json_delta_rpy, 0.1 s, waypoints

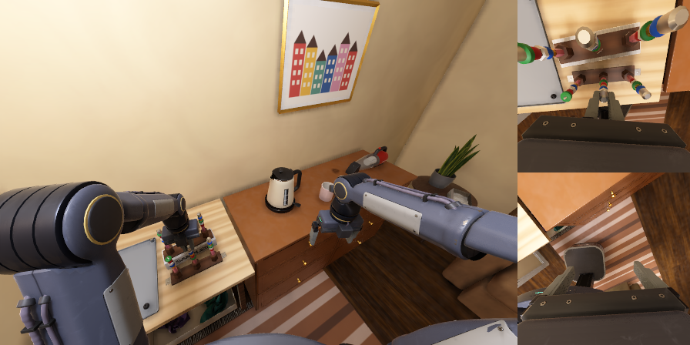R 364 -254 1063, 0 0 -100, 0 -100 0, 110. L 424 238 961, 0 -1 -100, 24 -97 0, 15. Base. Camera 59 -5 1567, 80 -4 -60, -5 -100 0

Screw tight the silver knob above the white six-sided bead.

{"right": {"position": {"x": 0.0, "y": 0.2, "z": 0.1}, "rotation": {"roll": 0.0, "pitch": -0.1, "yaw": 0.0}}, "left": {"position": {"x": -0.2, "y": 0.0, "z": 0.4}, "rotation": {"roll": 0.2, "pitch": -0.5, "yaw": -37.3}, "grip": 0.00}, "base": {"forward": 0.4, "left": -0.4, "turn_left": 0.0}}
